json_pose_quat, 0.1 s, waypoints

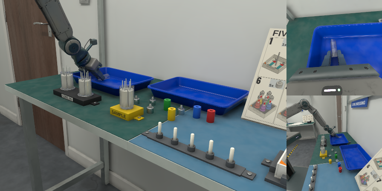R 671 365 19, 66 23 -72, 32 -95 -1, 21. Base. Camera 210 -678 304, 53 79 -31, 83 -55 2
{"arm": {"position": [0.671, 0.365, 0.019], "rotation": [0.065, -0.916, -0.147, -0.369], "gripper": 0.021}, "base": [0.000, 0.000, 0.000]}

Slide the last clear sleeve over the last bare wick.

{"arm": {"position": [0.671, 0.365, 0.027], "rotation": [0.063, -0.917, -0.148, -0.365], "gripper": 0.018}, "base": [-0.001, 0.000, 0.000]}
